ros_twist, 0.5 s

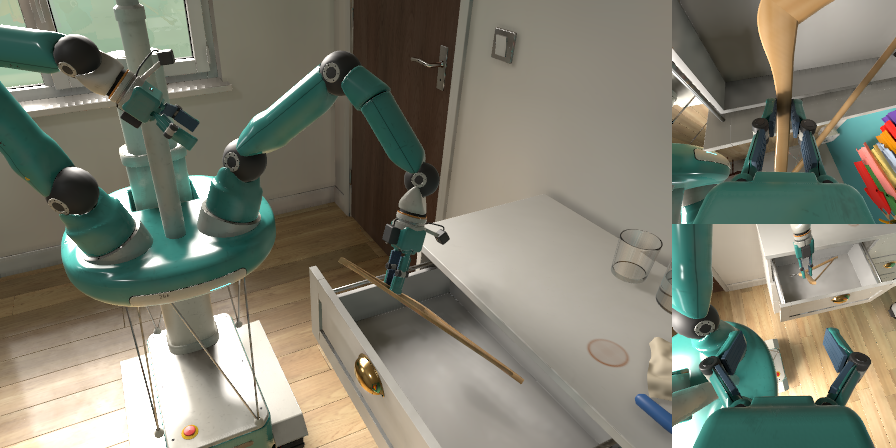R 268 60 1120, 20 72 -67, 97 -22 6, 96. L 475 394 798, 23 -36 -90, 97 -4 26, 19. Camera 1211 -66 1495, -77 34 -53, 41 91 -1

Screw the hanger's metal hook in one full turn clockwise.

right_twist: {linear: {x: 0.000, y: 0.000, z: 0.000}, angular: {x: 0.00, y: 0.00, z: 0.00}}
right_gripper: {position: 0.096}
left_twist: {linear: {x: 0.019, y: 0.075, z: -0.093}, angular: {x: 0.67, y: -0.06, z: -0.68}}
left_gripper: {position: 0.000}
